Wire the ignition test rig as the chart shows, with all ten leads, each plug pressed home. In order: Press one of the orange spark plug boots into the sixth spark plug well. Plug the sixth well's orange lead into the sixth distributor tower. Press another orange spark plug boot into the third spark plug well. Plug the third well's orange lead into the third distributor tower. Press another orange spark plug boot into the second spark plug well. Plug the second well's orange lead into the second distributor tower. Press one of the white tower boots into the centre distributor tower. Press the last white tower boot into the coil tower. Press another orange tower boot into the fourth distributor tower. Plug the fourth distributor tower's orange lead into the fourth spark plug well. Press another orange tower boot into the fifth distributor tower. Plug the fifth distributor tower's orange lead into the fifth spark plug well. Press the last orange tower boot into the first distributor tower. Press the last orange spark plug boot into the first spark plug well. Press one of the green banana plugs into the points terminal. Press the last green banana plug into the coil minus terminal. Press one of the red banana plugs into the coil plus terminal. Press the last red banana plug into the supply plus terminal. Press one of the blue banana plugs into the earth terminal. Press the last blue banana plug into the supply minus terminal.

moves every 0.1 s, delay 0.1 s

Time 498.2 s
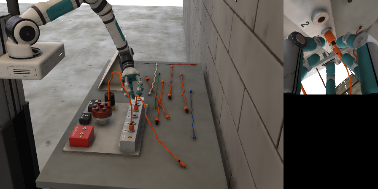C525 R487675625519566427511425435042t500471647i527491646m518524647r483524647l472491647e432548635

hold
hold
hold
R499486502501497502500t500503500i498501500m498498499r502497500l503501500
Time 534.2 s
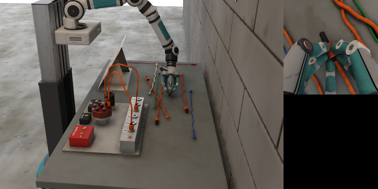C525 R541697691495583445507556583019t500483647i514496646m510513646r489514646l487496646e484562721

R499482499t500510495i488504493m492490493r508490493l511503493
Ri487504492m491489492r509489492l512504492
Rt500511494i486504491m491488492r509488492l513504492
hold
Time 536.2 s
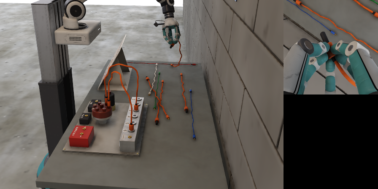C525 R546630737516590460561523576018t500483647i513496646m510512646r489514646l488496645e455517735

R502457534509509490500
R502456533509509491500
R502455532510509491500
R502454531511509491500
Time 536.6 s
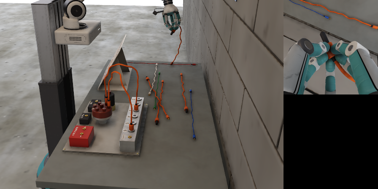C525 R548612753525592469572504569018t500483647i513496646m510512646r489514646l488496645e447511736

R501454529511509491500
R501452527511510491500
R501451523512510491500
R500449516512511492500
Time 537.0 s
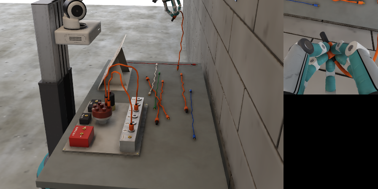C525 R549592765533592480581483556018t500483647i513496646m510512646r489514646l488496645e439506735

R498448507512512492500t500509496i490503494m493492494r507491494l509503495
R495454491512513494500t500510495i488503493m492490493r508490493l511503494
R493464475510515496500t500511494i487504491m491489492r509489492l512504492
R493477463508517498500i486504491r510488492l513504492
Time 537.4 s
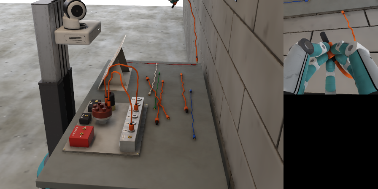C525 R548574765538592488587469538018t500483647i513496646m510512646r489514646l488496645e433502731

R493488458508517500500
R493496456507517502500t500508496i491502495m493492495r507492495l508502495
R493500456506518502500
R493503457506518502500
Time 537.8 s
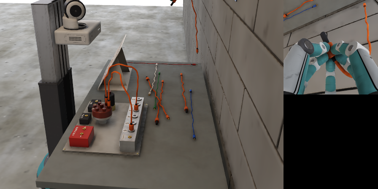C525 R545570747535593489594467511018t500483647i513496646m510512646r489514646l488497645e427499725

R493505458506518503500
R492505458505518503500
R493505458505518503500
R493505459506518502500
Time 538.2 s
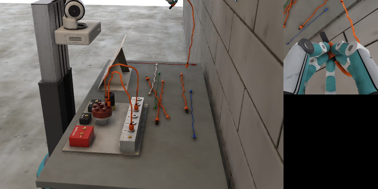C525 R542573727527596489594472479018t500483647i513496646m510512646r489514646l488497645e426498719

R493506459505518502500
R493506459505518502500
R493506460505518502500
R493506460505518502500
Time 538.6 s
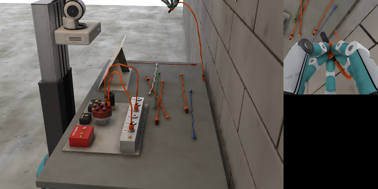C525 R540576712521597490587477456018t500483647i513496646m510512646r489514646l488497645e426498716

R493505460505518501500
R494505460505518501500
R493505460505518501500
R494505463505517501500
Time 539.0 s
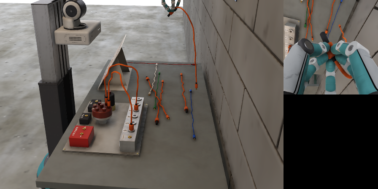C525 R538578695517598493572483432018t500483647i513496646m510512646r489514646l488497645e428498712

R494505467504515501500
R494504472503513500500
R495503475502511500500t500509495i489503493m492491493r508490493l510503494
R496502480502508500500t500510494i487504492m491489492r509489492l512503493
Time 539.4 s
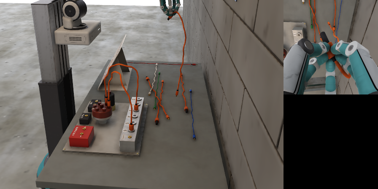C525 R536581682514599496555489418018t500483647i513496646m510512646r489514646l488497645e429499708

R497502485501506500500t500511494i486504491m490488491r510488491l513504492
R497501491r510488492
R498499497i486504492
hold
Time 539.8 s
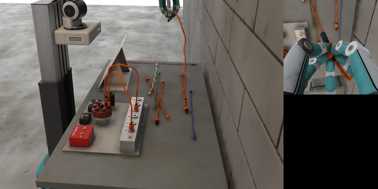C525 R535582676513599496549490414017t500483646i512497646m510512646r489514646l488497645e430500706

R499499500500500500500
hold
hold
B500499500
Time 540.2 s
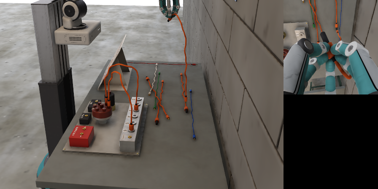C525 R535582676513599496549490414017t500483646i512497646m510512646r489514646l488497645e431500706

B500494500
B500486500
B500477500
R498499496 B500468500
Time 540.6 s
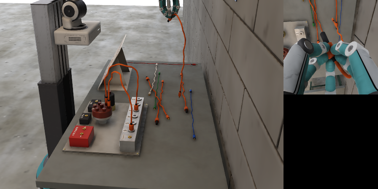C525 R535582672513599496549490414017t500483646i512497646m510512646r489514646l488497645e430500700

B500460499
B500452499
B500446500
B500441500
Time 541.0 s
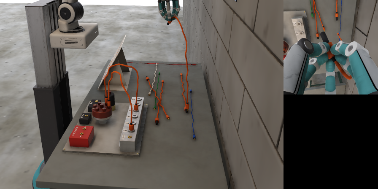C525 R533582651513599496549490413017t500483646i512497646m510512646r489514646l488497645e428500680

B500437499
B500433499
Rt500509496i490503494m493491494r508491494l510503495 B500431499
Rt500508496i491502495m493492495r507492495l508502496 B499430499
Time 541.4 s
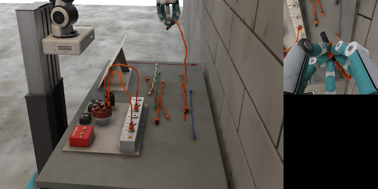C525 R530582626513599496549490413017t500483646i512497646m510512646r489514646l488497645e426500660

B499430500
Rt500509495i490503494m493491494r508491494l510503494 B500431500
Rt500510495i488503493m492490493r509489493l512503493 B500433499
Rt500511494i486504492m491488492r510488492l513504492 B500437499
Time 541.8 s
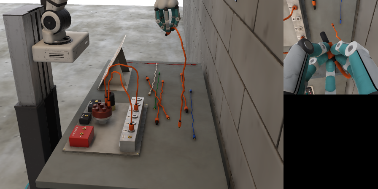C525 R527582596513599496549490413018t500483647i512497646m510512646r489514646l488497646e423500630

B500442500
B500448500
Ri486504491 B500454499
B500461499
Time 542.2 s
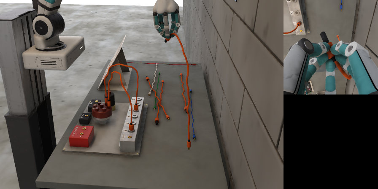C525 R525582569513599497549490413017t500483647i512497646m510512646r489514646l488497645e420500599

B500469500
Ri487503492m491489492 B500478500
Rt500508496i491502495m493492495r507492495l509502495 B500487500
hold
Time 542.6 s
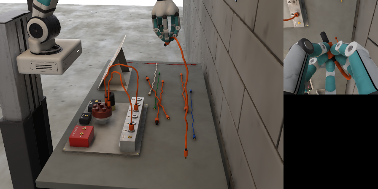C525 R524582558513599497549491413017t500483647i512497646m510512646r489514646l488497646e419500589

hold
Rm493492494r507491494
hold
hold
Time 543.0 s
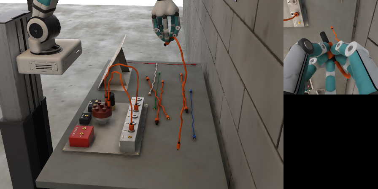C525 R524582559513599496549490413018t500483647i512497646m510512646r489514646l488497646e419500589

hold
hold
R498516503500503504500
R496534507500506508500
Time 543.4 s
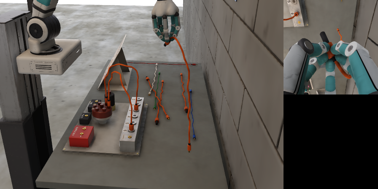C525 R524584559511599496547491412018t500483647i512497646m510512646r489514646l488497646e421501589

R495545514498509510500
R492545520496511511500
R491543526495512510500
R491541530494511509500
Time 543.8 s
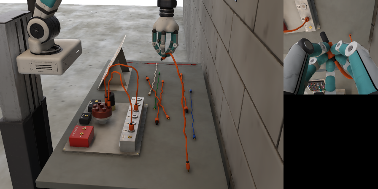C525 R521604567494599491534494406018t500483647i512497646m510512646r489514646l488497646e430505590

R494539533492509508500
R497537536491508507500
R499534540491507504500
R501532541490506502500
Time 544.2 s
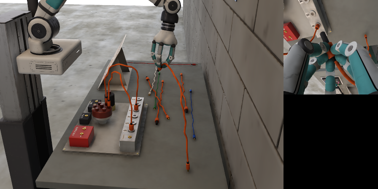C525 R519619580483597482524486404018t500483647i512497646m510512646r489514646l488496646e438510595

R501530542489505501500
R502529543489505499500
R502529544489505497500
R501529543489504496500
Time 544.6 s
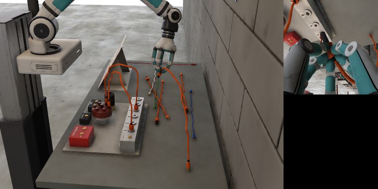C525 R520632599481593467517470406018t500483647i512496646m510512646r489514646l488496646e447517606

R498528543489503495500
R494529542489503495500
R488530540489503494500
R481530537489502494500
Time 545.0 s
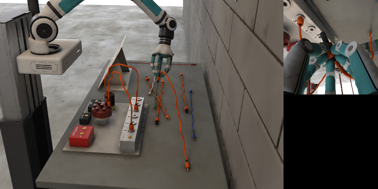C525 R519647619485586451508452413018t500483647i512496646m510512646r489514646l488496646e453528623

R471528531488501494500
R463526525488501494500
R458525518488500494500
R456526512488500494500
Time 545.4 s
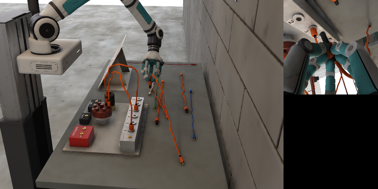C525 R507657630491578438503438422018t500483647i512496646m510512646r489514646l488496646e452533633

R463529505488501494500
R472532499490502495500
R484530493493502498500
R493523491497502501500
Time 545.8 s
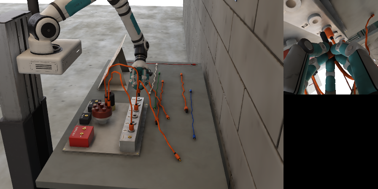C525 R492672631495566425497425434018t500483647i512496646m510512646r489514646l488496646e452543645

R498512493
R499503497
hold
hold
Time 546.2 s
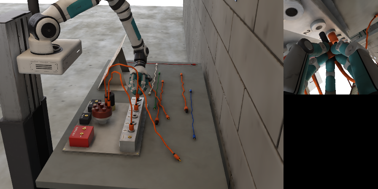C525 R492675629494566425497425434018t500483647i513496646m510513646r489514646l488496646e453546645

R499499499
Rt500509495i489503493r508491494l510503494
Ri488503493m492490493
Rt500510495r508490494l511503494
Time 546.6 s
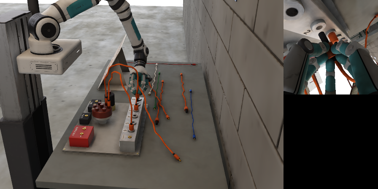C525 R492675629494566425497425434018t500483647i513496646m511513647r489514646l488496646e453546645

hold
Rt500504498i493503496m494494496r505494496l507502496
hold
hold
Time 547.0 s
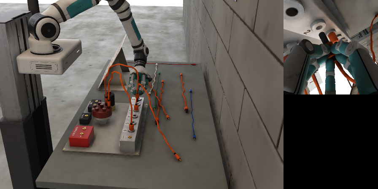C525 R492675629494566425497425434015t500486645i513495646m511512646r489513646l487496646e453546645

hold
hold
hold
hold
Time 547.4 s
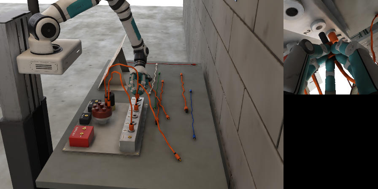C525 R492675629494566425497425434016t500486645i513495646m511513646r489513646l487496646e453546645

hold
hold
hold
hold
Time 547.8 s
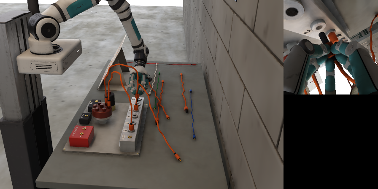C525 R492675629494566425497425434016t500486645i513495646m511513646r489513646l487496646e453546645

hold
hold
R499502500498501499500
R500505501497502498500
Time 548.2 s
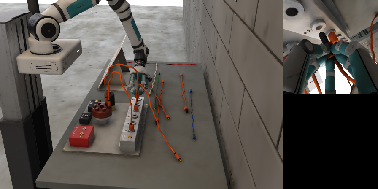C525 R492675629494566425497425434016t500486645i513495646m511513646r489513646l487496646e453546645

R500506501498502498500
R499504500
R499504499
R499504499
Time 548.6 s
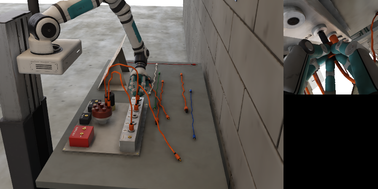C525 R492678630493564424494423436016t500486645i513495646m511513646r489513646l487496646e454550647

R499503499
R499502499
R498504499
R498505499
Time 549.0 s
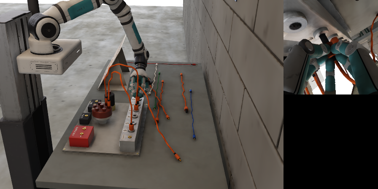C525 R492679630493564424494423436016t500486645i513495646m511513646r489513646l487496646e455551647

R499505499
R499506499
R499508498
R499508498
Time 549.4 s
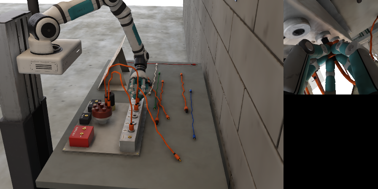C525 R492682630493564423494423436016t500487645i513496646m511513647r489514646l487496646e455554648

R498507497
R498509497
R498511497
R498512497t500501500
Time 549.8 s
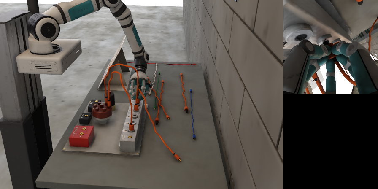C525 R492684630493564423493423437016t500488644i513497646m511515647r489515646l487497646e456556648

Rl507501497
hold
hold
hold
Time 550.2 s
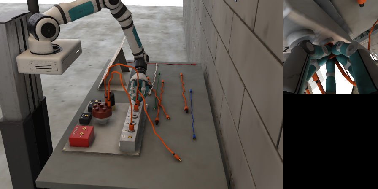C525 R492685630493564423494423437016t500489644i513497646m511515647r489515646l487497646e456557648

hold
hold
R499502498
R499499499t500498500i496500497m496494496r504495497l504500497
R499499499t500491502i505497500m501501499r499501499l495497500
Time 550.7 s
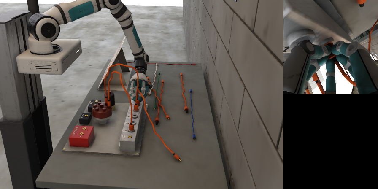C525 R492685630493564423494423437016t500488644i513497646m511515647r489515646l487497646e456557648

R499499500t500485502i513495501m505508500r495507500l487495501
R500495504t500486502i514495501m506509500r494509500l486495501
R500492508t500487501m506509501r495508501
R500489513t500491500m503504500
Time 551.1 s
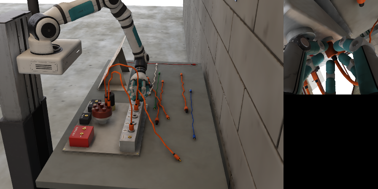C525 R493684631493564424494423436036t500474646i524492646m515521646r484521646l476492646e455555649

R500485516t500497500r499501500
R501481519t500501500
R501480520
R500487513
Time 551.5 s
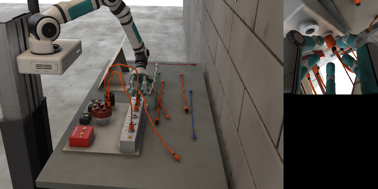C525 R493677639493564424494423436043t500470646i528491647m517524646r483523646l472491647e452552651

R499496504
hold
hold
R500486502502497501500t500501500i498500500m500499500r501500500l502500500
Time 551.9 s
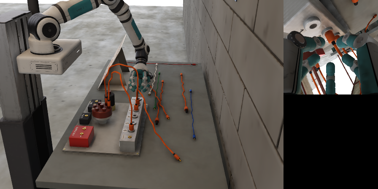C525 R494675642493564424494423436042t500471646i528491647m517524646r483523646l472491647e452552651

R500473504504494503500t500500501i499500500m500500501l501500500
R500469502505490506500t500503499i494502498m497496498r503496498l506502498
R501472497505487510500t500501500i499501500m499500500r500500501l501501500
R502473493505486511500m499500500r499500500
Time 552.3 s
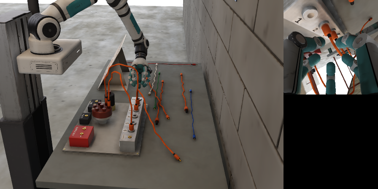C525 R494667643497567426503426432040t500471647i526491646m517523646r484522646l474492646e449543649

R502473492506486511500t500504498i496501498m497496498r503497498l505501498
R502472491506486511500t500501500i500500501m500500501r500499500l500500501
R502472491505486510500t500501500i498500500m500499500r501499500l502500500
R502473490505485510500t500503499i494502498m497496498r503496498l506502498
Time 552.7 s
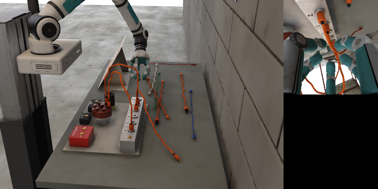C525 R495656640500573432530435430034t500474645i523493645m514520645r485520645l477493645e444531643

R502473490505485509500t500500501i501500500m500500501r500501501l499500500
R502472487505485509500t500501500i499500499m499499500r501499500l501500499
R503472485505485509500t500498501i504499502m502502502r498502502l495499502
R505474481505484509500r499501501l497499501
